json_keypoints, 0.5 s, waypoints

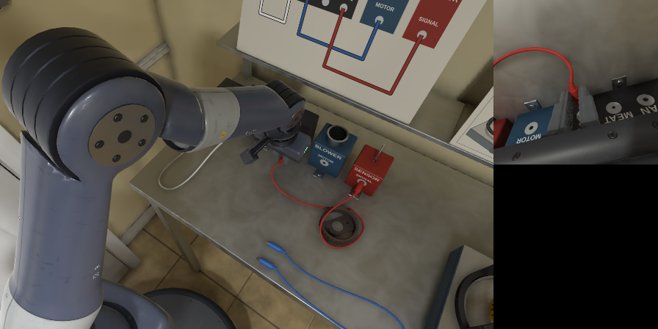R 545 -223 53, 22 -6 -97, 28 96 0, 11. Base. Camera 126 -274 671, 51 17 -84, 31 -95 -1
{"arm": {"points": [519.1, -215.8, 169.7, 541.0, -237.6, 52.7, 549.5, -207.9, 52.9]}, "base": [0.0, 0.0, 0.000]}

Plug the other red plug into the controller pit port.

{"arm": {"points": [533.6, -220.9, 166.5, 557.1, -237.4, 49.6, 562.6, -218.1, 49.7]}, "base": [0.2, -0.1, 0.000]}
